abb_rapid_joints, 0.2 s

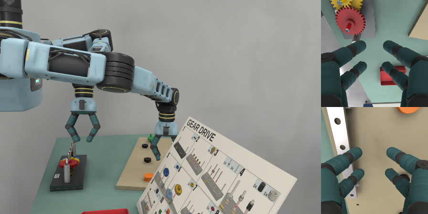R joints 84 6 -107 57 -85 72 68, 551 -31 73, 0 0 -100, -96 29 0, 34, tips 19 -25 132, 19 25 131, -19 25 131, -19 -25 131. L joints 107 14 -111 128 -90 54 104, 260 -48 159, -3 -24 -97, 99 -13 0, 23, tips 19 20 131, 19 -20 131, -19 -20 131, -19 20 131. Torso joints 732. Base. Camera 275 -947 424, 26 95 -17, 97 -26 3
T_ROB_R: MoveAbsJ [84.4,6.1,-106.8,56.9,-85.1,72.3,67.8], vmax, fine, tool0;
T_ROB_R: g_MoveTo 33.5;
T_ROB_R: Set_thumb [18.8,-24.9,131.7];
T_ROB_R: Set_index [18.6,24.8,131.4];
T_ROB_R: Set_middle [-18.6,25.0,131.2];
T_ROB_R: Set_ring [-18.6,-24.6,131.3];
T_ROB_L: MoveAbsJ [107.0,14.4,-110.7,128.1,-90.4,53.7,104.3], vmax, fine, tool0;
T_ROB_L: g_MoveTo 23.2;
T_ROB_L: Set_thumb [18.6,19.8,131.2];
T_ROB_L: Set_index [18.6,-19.6,130.7];
T_ROB_L: Set_middle [-18.6,-20.0,130.8];
T_ROB_L: Set_ring [-18.6,20.0,131.0];
Set_torso [731.6];
Set_base [0.0,0.0,0.0];

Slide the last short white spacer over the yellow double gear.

T_ROB_R: MoveAbsJ [84.4,6.2,-106.8,57.0,-85.2,72.3,67.9], vmax, fine, tool0;
T_ROB_R: Set_index [18.6,24.9,131.3];
T_ROB_R: Set_middle [-18.6,25.0,131.1];
T_ROB_L: MoveAbsJ [107.6,24.7,-113.1,123.7,-82.9,59.3,80.2], vmax, fine, tool0;
T_ROB_L: Set_thumb [18.6,19.7,131.2];
T_ROB_L: Set_index [18.6,-19.7,130.6];
T_ROB_L: Set_middle [-18.6,-20.5,130.8];
T_ROB_L: Set_ring [-18.6,19.8,131.3];
